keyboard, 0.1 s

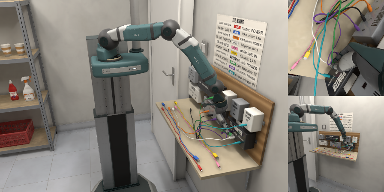R 397 676 1022, 24 68 -69, 19 66 72, 0, tips 15 38 124, 17 57 126, 7 45 65. Base. Camera 1664, -1 41 91, 100 3 0

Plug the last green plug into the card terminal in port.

> a5 r6 w3 k1 q1 l1
